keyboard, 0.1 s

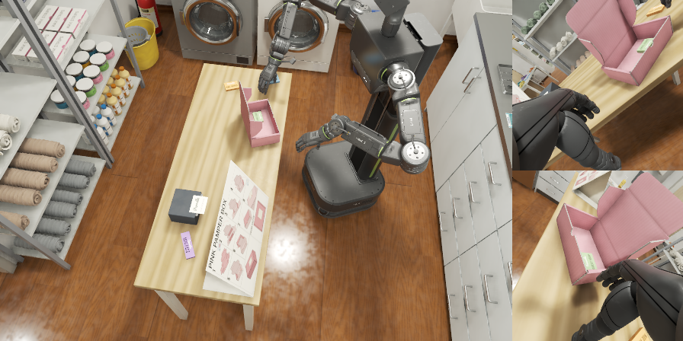R 77 1360 1298, 0 100 0, -58 0 -82, 77, tips 13 -5 104, 18 84 105, 3 84 105, -11 84 102, -23 81 89. L 231 1315 914, -1 100 0, 100 1 -9, 66, tips 13 0 105, 18 -78 105, 3 -78 105, -10 -79 102, -23 -80 90. Base. Camera 1448, 1 86 52, 100 -1 0

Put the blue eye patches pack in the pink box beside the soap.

R> f2 w10 q4 L> x1
